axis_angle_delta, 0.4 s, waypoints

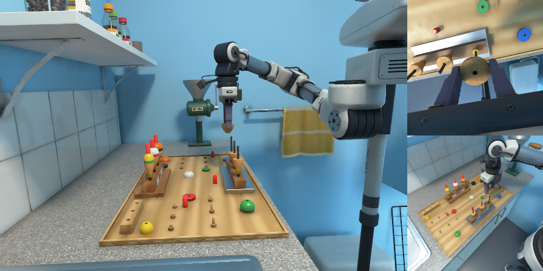R 594 -61 175, 0 0 -100, 23 -97 1, 41. Base. Camera 494 776 299, 21 -96 -19, -98 -21 -3

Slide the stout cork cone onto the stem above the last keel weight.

position: -1.1 -0.2 -1.1; rotation: -0.56 -0.28 -0.78 0.1; gripper: 3.1
base: 0.0 0.0 0.0
